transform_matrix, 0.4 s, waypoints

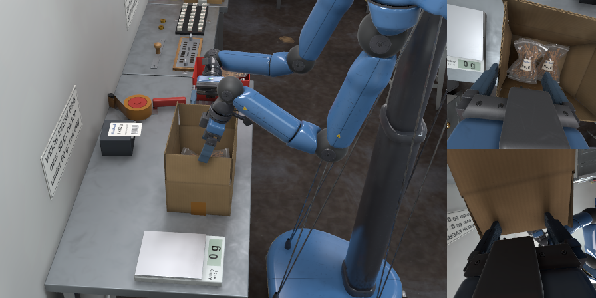R 493 -138 1017, 8 96 -27, -100 8 1, 94. L 496 97 1039, 31 -2 -95, -8 -100 0, 94. Base. Camera 470 1382 2112, -2 -77 -64, -100 0 2
right matrix: -0.029 -0.997 0.076 0.493 -0.269 0.081 0.960 -0.138 -0.963 0.007 -0.271 1.017; gripper: 0.094
left matrix: 0.948 -0.085 0.306 0.496 -0.082 -0.996 -0.022 0.097 0.307 -0.004 -0.952 1.039; gripper: 0.094
base: 0.000 0.000 0.000

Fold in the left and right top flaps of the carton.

right matrix: -0.037 -0.996 0.080 0.495 -0.370 0.088 0.925 -0.119 -0.928 0.005 -0.372 1.014
left matrix: 0.959 -0.085 0.271 0.495 -0.084 -0.996 -0.016 0.078 0.271 -0.007 -0.962 1.036
